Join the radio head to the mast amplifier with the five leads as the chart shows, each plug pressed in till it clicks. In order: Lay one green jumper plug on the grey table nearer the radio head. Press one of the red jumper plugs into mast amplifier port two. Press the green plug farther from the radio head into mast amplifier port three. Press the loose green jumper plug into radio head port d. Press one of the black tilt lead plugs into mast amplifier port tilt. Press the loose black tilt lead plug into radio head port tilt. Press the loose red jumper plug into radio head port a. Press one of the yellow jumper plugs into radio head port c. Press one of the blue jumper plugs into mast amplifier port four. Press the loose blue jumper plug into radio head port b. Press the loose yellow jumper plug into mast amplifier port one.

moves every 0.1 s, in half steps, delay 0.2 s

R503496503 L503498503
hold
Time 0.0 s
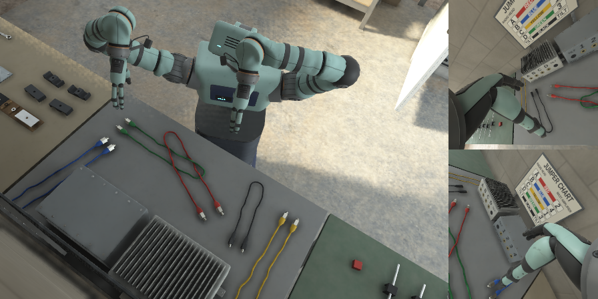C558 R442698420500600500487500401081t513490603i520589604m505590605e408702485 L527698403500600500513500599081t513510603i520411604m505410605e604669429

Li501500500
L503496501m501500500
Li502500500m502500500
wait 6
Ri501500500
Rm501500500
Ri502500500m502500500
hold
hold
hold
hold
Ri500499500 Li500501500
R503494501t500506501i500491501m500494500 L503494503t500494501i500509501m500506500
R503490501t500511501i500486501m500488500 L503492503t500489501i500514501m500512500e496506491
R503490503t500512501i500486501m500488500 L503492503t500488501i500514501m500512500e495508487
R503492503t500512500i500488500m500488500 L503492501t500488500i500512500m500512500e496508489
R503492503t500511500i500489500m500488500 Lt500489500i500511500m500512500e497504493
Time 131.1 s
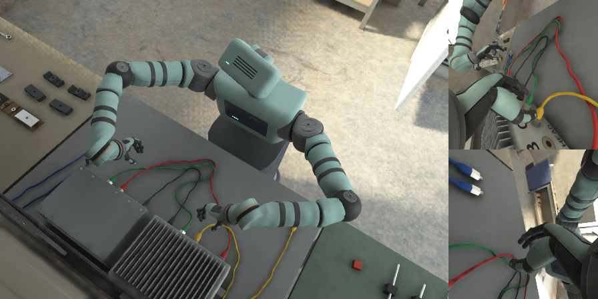C558 R444757401537593497509500600034t513516604i520563605m505563606e434704450 L513757343475594476568500427034t513484604i520438605m505437605e611717345

R454506529500454511500 L543482532495536509500
R455504529497454510500 L543484532497534508500
R455504529497454510500 L542484530499534507500
R455506529497454510500 L542482530499536507500
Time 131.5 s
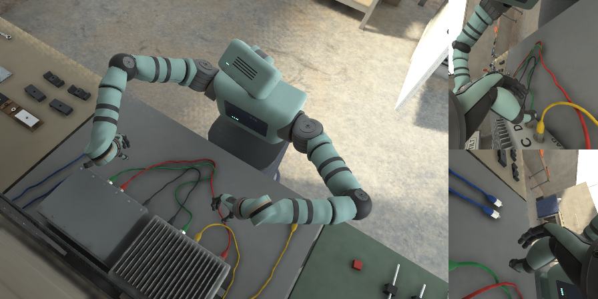C558 R434759406532595507479500598034t513516604i520563605m505563606e437698450 L521754349465591479550500413034t513484604i520438605m505437605e617717346

R455508527497454508500 L542484530497536508500
R455510527494454507500e484508535 L543484532497534510500
R455514529494456507500 L540484531499534509500
R456520530494456507500 L536484526500532506500
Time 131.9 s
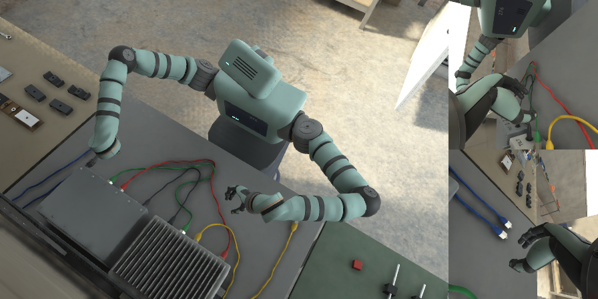C558 R422761413521597515443500582034t513516604i520563605m505563606e434696459 L531750357453588489522499402034t513484604i520438605m505437605e626717350

R457530528494458507500 L527488519500524504500
R464538523496464506500 L519492514501514502500
R478532515497478503500 L509496507501506502500
R492522507 L503498503500502500500
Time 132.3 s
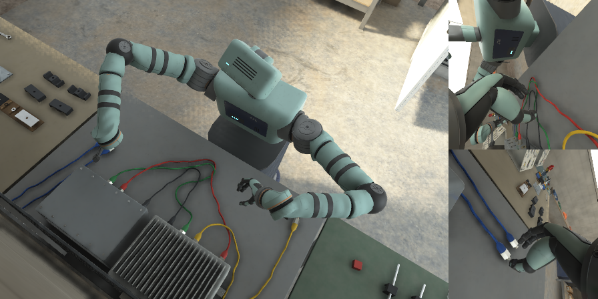C558 R412767418512598516420500559034t513516604i520563605m505563606e430700469 L538747362448585499502499400034t513484604i520438605m505437605e629717351

hold
R503500501
hold
hold
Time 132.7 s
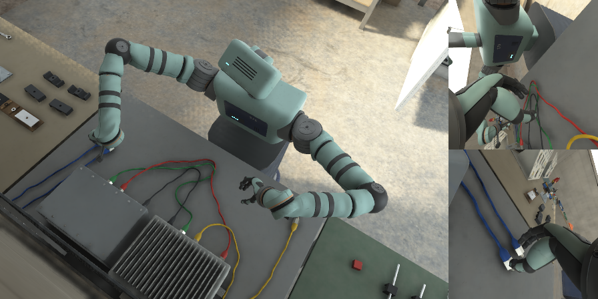C558 R410772420510598516416500554034t513516604i520563605m505563606e430701470 L538747363448585500500500400034t513484604i520438605m505437605e629717351

R503520501500502500500t500502500i500498500m500496499
R504542499500504500500t500504500i500496500m500494499
R502542499t500504500i500496500
R500532500t500504500i500496500m500495500
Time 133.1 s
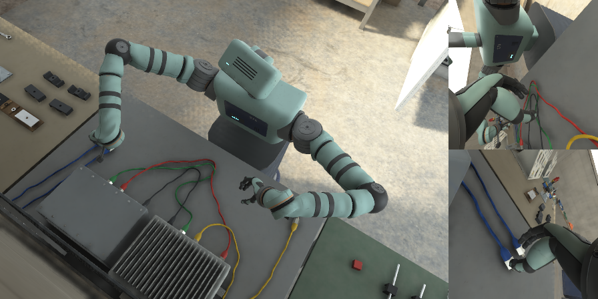C558 R410775419510598516417500555032t513517604i520562605m505561605e429704468 L538747363448585500500500400034t513484604i520438605m505437605e629717351

R501520502t500504500i500496500m500496500
R503508503i500496500m500496500
R503502503t500504500i500496500m500496500
R501498502t499504500i500496500m500496500
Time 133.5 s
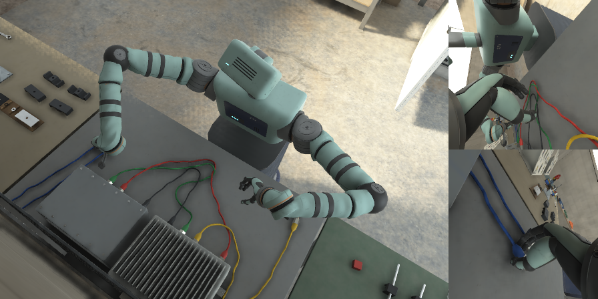C558 R410782419510598516417500556021t513522604i520557605m505555605e428706467 L538747363448585500500500400034t513484604i520438605m505437605e629717351

Ri500495500m500496500
Rt499500500i500499500m500499500
Rt501508498i499498499m500497499
Rt502515495i498495498m499494497
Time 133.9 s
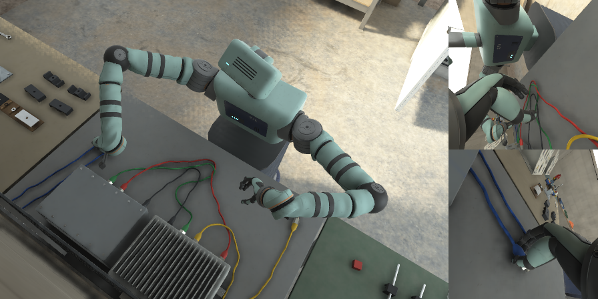C558 R410782419510598516417500556016t513523605i521553606m506552605e428706467 L538747363448585500500500400034t513484604i520438605m505437605e629717351

Rt502520493i498492497m499492496
Rt502518494
Ri499491497m500491496
hold
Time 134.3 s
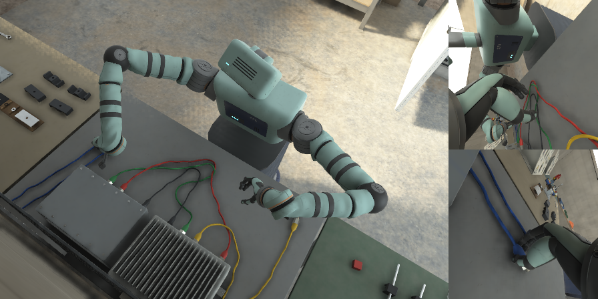C558 R410782419510598516417500556014t513526604i520553605m505552605e428706467 L538747363448585500500500400034t513484604i520438605m505437605e629717351

hold
R501478502
R503456501500502500500
R506434504500514500500
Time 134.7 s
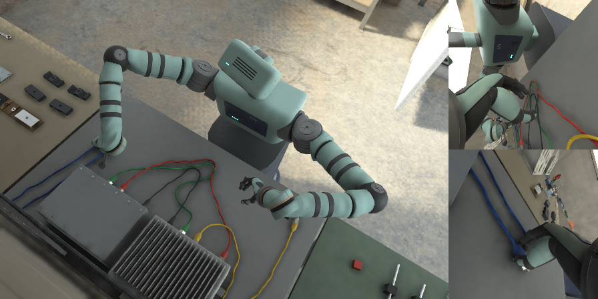C558 R410782419510598516417500556014t513526604i520552605m505551605e428706467 L538747363448585500500500400034t513484604i520438605m505437605e629717351

R509420505500528500500
R513432506500540500500
R515452505500546500500
R513466506500548500500
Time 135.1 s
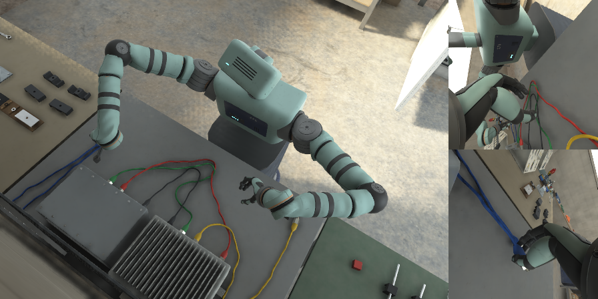C558 R412768419512598513426500567014t513526604i520552605m505551605e431699468 L538747363448585500500500400034t513484604i520438605m505437605e629717351

R514472507500548500500
R514476507502548499500
R513480506502548499500
R512484504500548500500
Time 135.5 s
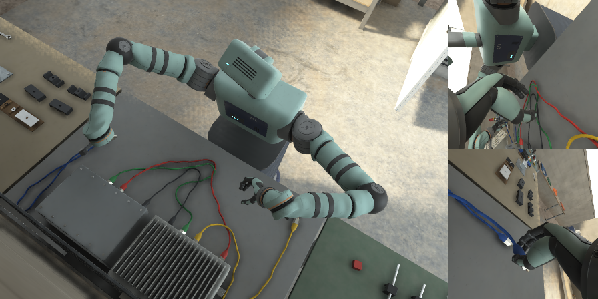C558 R415761420517598508455501589014t513526604i520552605m505551605e432697466 L538747362448585500500500400034t513484604i520438605m505437605e629717351

R512486504500548500500
R512488502500548500500
R512492502500548500500
R512494502500548500500
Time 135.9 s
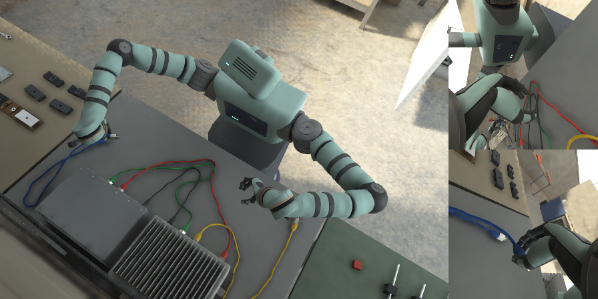C558 R417758421518598502487500599014t513526604i520552605m505551605e432698465 L538747363448585500500500400034t513484604i520438605m505437605e629717351

R511494500500548500500
R511494500500548500500
R509494501500546500500
R510496498500546500500
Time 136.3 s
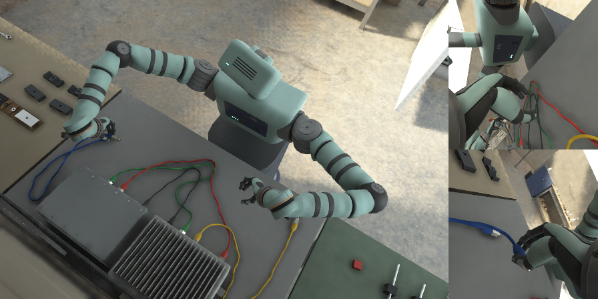C558 R419757420518598496524500597014t513526604i520552605m505551605e431701466 L538747363448585500500500400034t513484604i520438605m505437605e629717351

R510498498500548500500
R510498498499548498500
R509498496499548498500
R509500494500548500500
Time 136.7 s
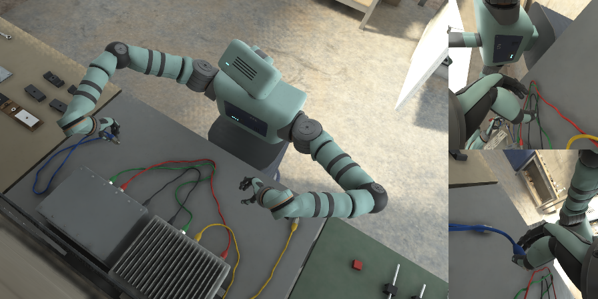C558 R421757419514598489561500580014t513526604i520552605m505551605e427707472 L538747363448585500500500400034t513484604i520438605m505437605e629717351

R509500494500548500500e492518518
R509500494500550500500
R508502493500550500500
R504502490500548500500
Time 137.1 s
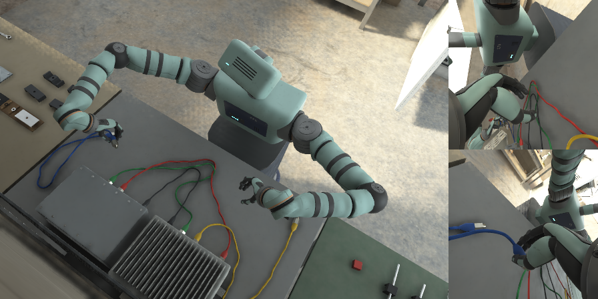C558 R422757417510598484585500552014t513526604i520552605m505551605e425711478 L538747363448585500500500400034t513484604i520438605m505437605e629717351

R503504486500548500500
R501506482500548500500
R501506480498548501500
R497510477498550501500
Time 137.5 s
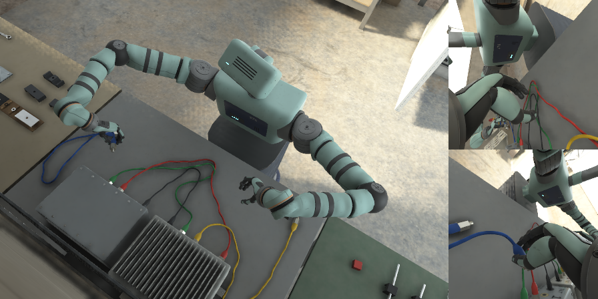C558 R423759414503598482598500518014t513526604i520552605m505551605e425714483 L538747363448585500500500400034t513484604i520438605m505437605e629717351

R495512472500548500500
R491516467500548500500
R490522465500548500500
R487534462498542501500
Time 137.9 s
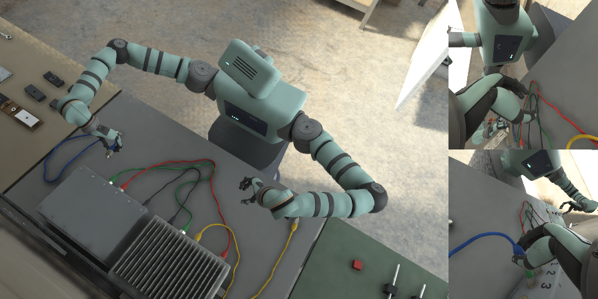C558 R422761409497598482599500485014t513526604i520552605m505551605e424715485 L538747363448585500500500400034t513484604i520438605m505437605e629717351

R483542462498532501500
R487534473500518500500
R493520488
R499508496
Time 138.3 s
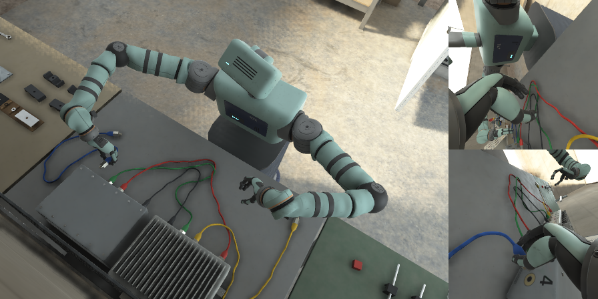C558 R418770399492598484589499454014t513526604i520552605m505551605e423719483 L538747363448585500500500400034t513484604i520438605m505437605e629717351

R503500501499500503500
hold
hold
R499498498494504502500
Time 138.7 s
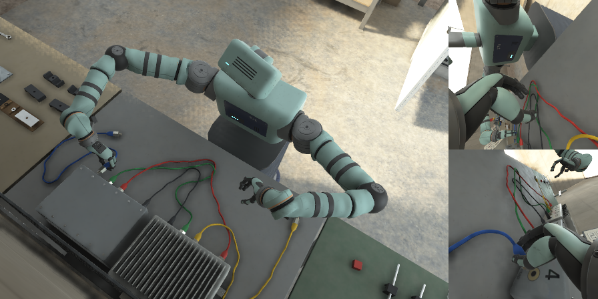C558 R417772398491598484588500453014t513526604i520552605m505551605e423719482 L538747363448585500500500400034t513484604i520438605m505437605e629717351

R497498497490510506500
R499496498488510507500
R499496498488510507500
R499496496488510507500
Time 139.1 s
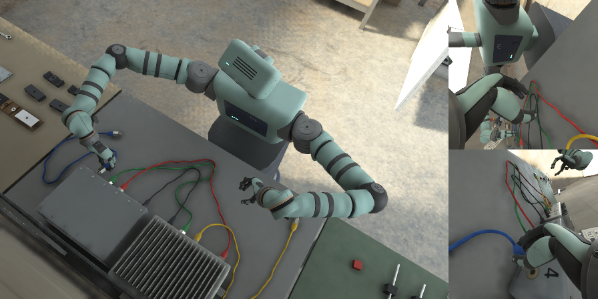C558 R417772397488597480587500450014t513526604i520552605m505551605e423719484 L538747363448585500500500400034t513484604i520438605m505437605e629717351

R499496496488510507500
hold
hold
R503496501498500501500
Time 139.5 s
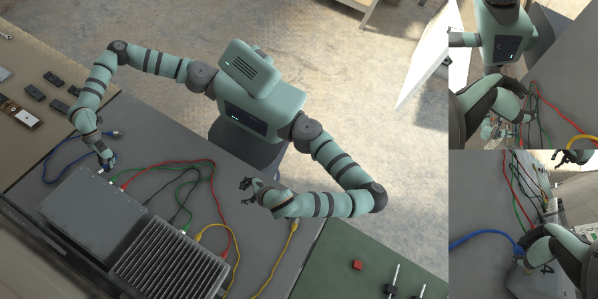C558 R416772396481594472582500443014t513526604i520552605m505551605e424719489 L538747363448585500500500400034t513484604i520438605m505437605e629717351

hold
hold
hold
hold
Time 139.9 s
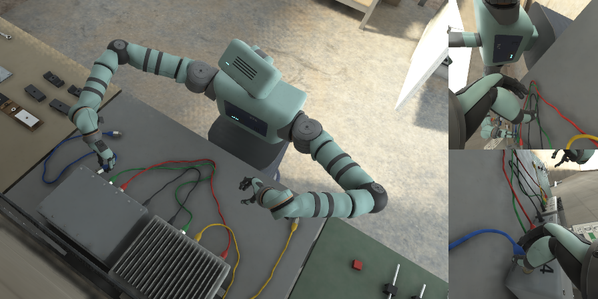C558 R416772396481594471582499443014t513526604i520552605m505551605e424719489 L538747363448585500500500400034t513484604i520438605m505437605e629717351

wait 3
R503496501505494496500
R502496499510486492500
R502496499512484491500
R502496499510484492500
R502496499510482492500
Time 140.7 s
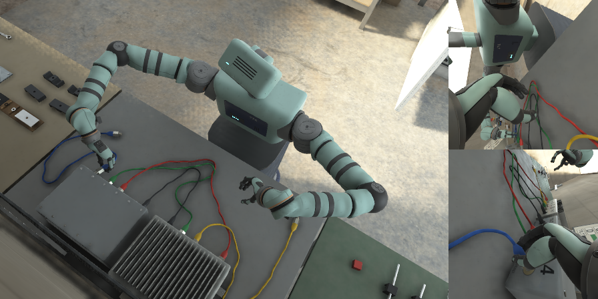C558 R416772396485595474585499448014t513526604i520552605m505551605e423720486 L538747363448585500500500400034t513484604i520438605m505437605e629717351

R503496501510484494500
R503496501507492497500
hold
R501498502500500500500
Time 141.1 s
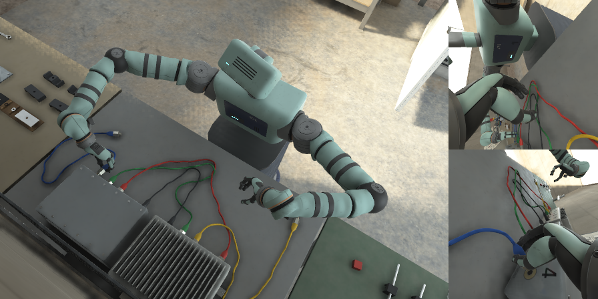C558 R416772396495598481591497459014t513526604i520552605m505551605e423721478 L538747363448585500500500400034t513484604i520438605m505437605e629717351

hold
hold
R503498501496506501500
R501498504491512506500
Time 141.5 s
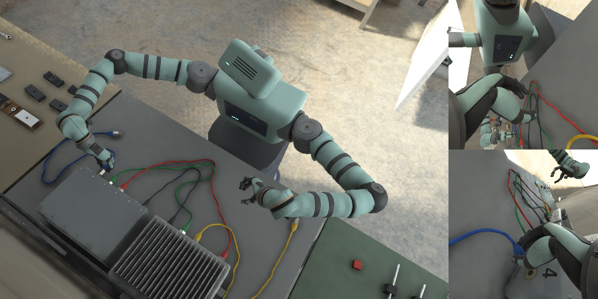C558 R416772396495598481591497460014t513526604i520552605m505551605e423721478 L538747363448585500500500400034t513484604i520438605m505437605e629717351

R501496504490514506500
R501494504491514504500
R501496504491514504500
R501498504491514506500
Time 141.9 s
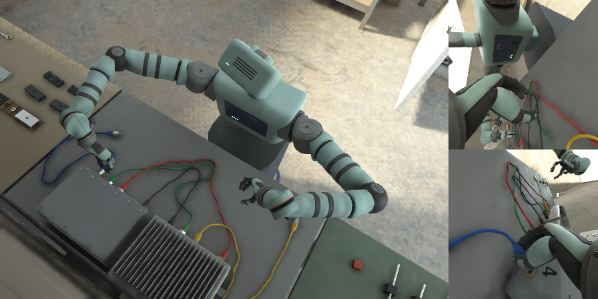C558 R416772396491597477588497453014t513526604i520552605m505551605e423721483 L538747363448585500500500400034t513484604i520438605m505437605e629717351

hold
R501496502498502501500
hold
hold
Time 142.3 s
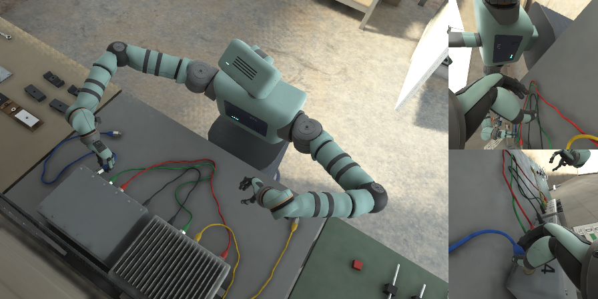C558 R416772396486595473584497446014t513526604i520552605m505551605e423720487 L538747363448585500500500400034t513484604i520438605m505437605e629717351

R504496500503492497500
R503494497505484496500
R500496494504488499500t503518494i499493498m499490496
R497498493502496499500
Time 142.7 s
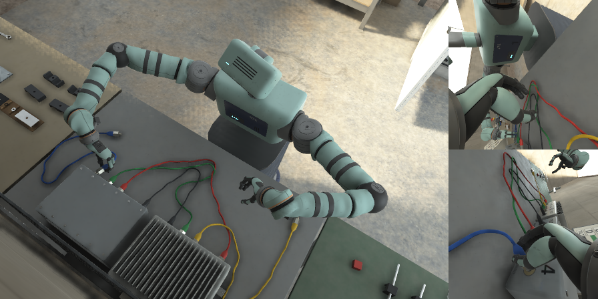C558 R416772396488596473586496449014t513526604i520552605m505551605e423720486 L538747363448585500500500400034t513484604i520438605m505437605e629717351

R497496493
R497494493
R494496491
R494496491
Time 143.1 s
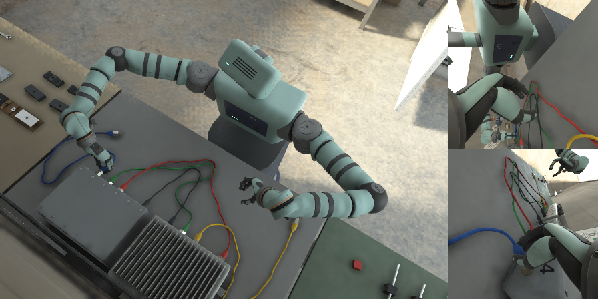C558 R415772394490596474588496452014t513526604i520553605m505551605e423721482 L538747363448585500500500400034t513484604i520438605m505437605e629717351

R497496493 L500498500
R495498493t499516494i498490497
hold
hold
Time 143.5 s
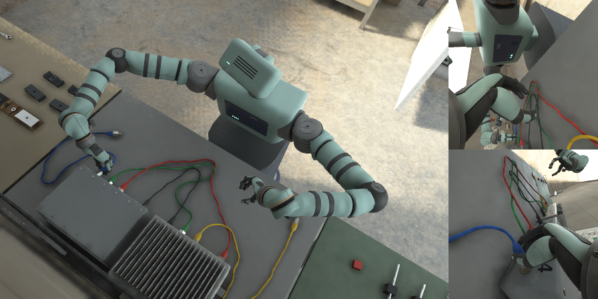C558 R415772393490596474588496453013t516527604i521554606m505551605e423722480 L538747363447585500500500400034t513484604i520438605m505437605e629717351

hold
R500496504t497515495
R504496511
R510498515
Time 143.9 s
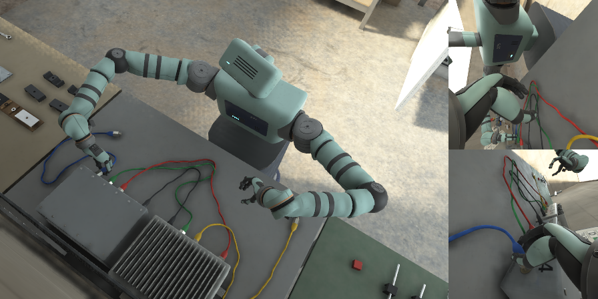C558 R415772393490596474588497453013t515527604i521554606m505551605e423722480 L538747363448585500500500400034t513484604i520438605m505437605e629717351

R514496518
R510494515
hold
hold
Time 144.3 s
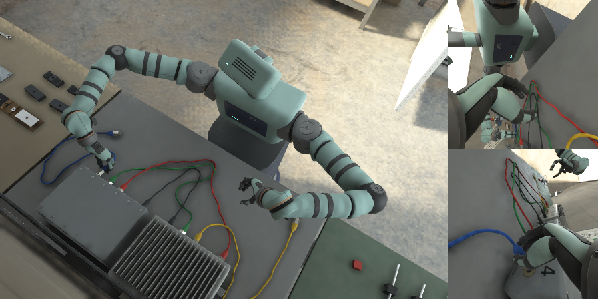C558 R416772396490596474588496452014t512526604i520552605m505551605e423721484 L538747363448585500500500400034t513484604i520438605m505437605e629717351

hold
hold
hold
L478498509
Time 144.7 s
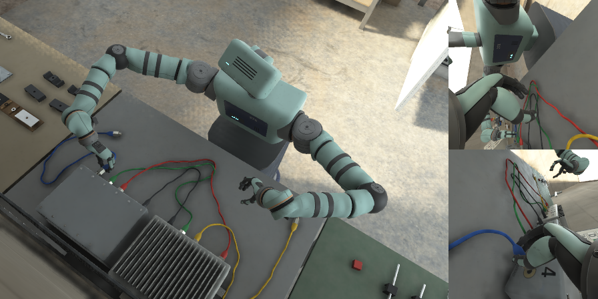C558 R416772396490596474588496452013t512526604i520552605m505551605e423721484 L538747362448585500500500400034t513484604i520438605m505437605e629717351

L448498515497498497500
Rt502517494i498492497m500490495 L418500520494494496500
L394502525493492494500e396492471
L385500529494488496500e383492478
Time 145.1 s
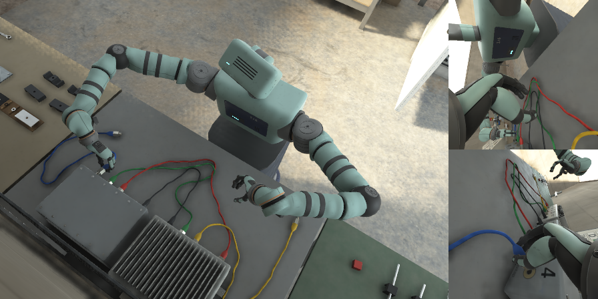C558 R416772396490596474588497452013t512526604i520552605m505551605e423721484 L527748365449586497502498400034t513484604i520438605m505437605e619717347

L383500530495484498500e383490489
Re501498491 L385500529495480498500e387492498
L386500528496476500500e391494507
L386500528498472501500
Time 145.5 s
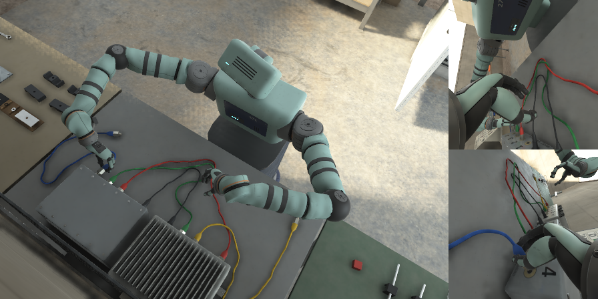C558 R416773396490596474588496452014t512525604i520552605m505551605e423721484 L504749369454588490511494401034t513484604i520438605m505437605e599715344

L385500529501470502500
L385502529501468502500
L386502528501464504500
L386500528502462506500
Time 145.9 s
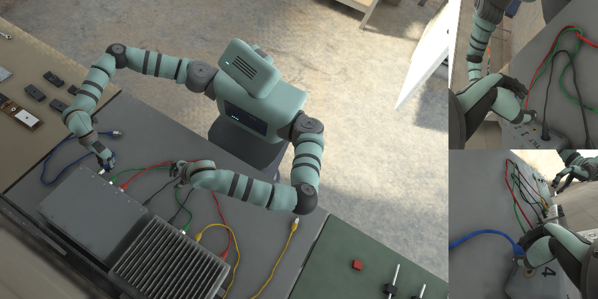C558 R416772396490596474588496452014t512525604i520552605m505551605e423720484 L475750375459589479534493406034t513484604i520438605m505437605e570713349

L386500526503460507500
L390500527503460507500
L398500526503462507500
L425498517503470507500
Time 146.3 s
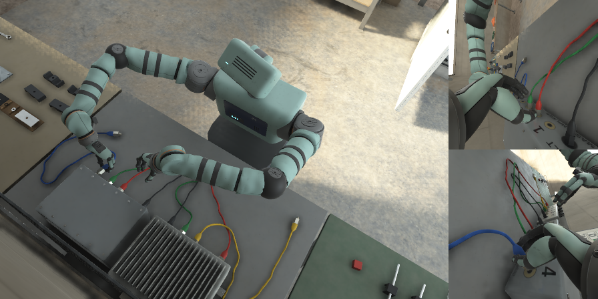C558 R416772396490596474588496452014t512525604i520552605m505551605e423720484 L450751381465588470559496420034t513484604i520438605m505437605e549712361

L455496512501480508500
L481496506
hold
hold
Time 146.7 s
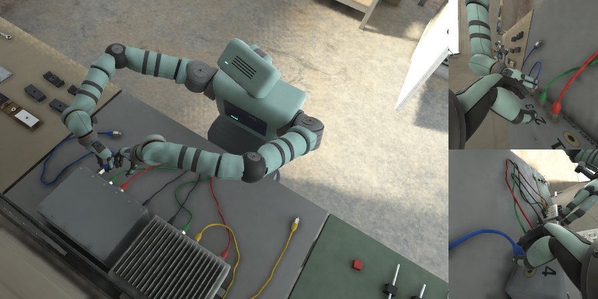C558 R416772396490596474588496452014t512525604i520552605m505551605e423720484 L437751383467588465571500430034t513484604i520438605m505437605e540712370

hold
hold
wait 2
L506496500
hold
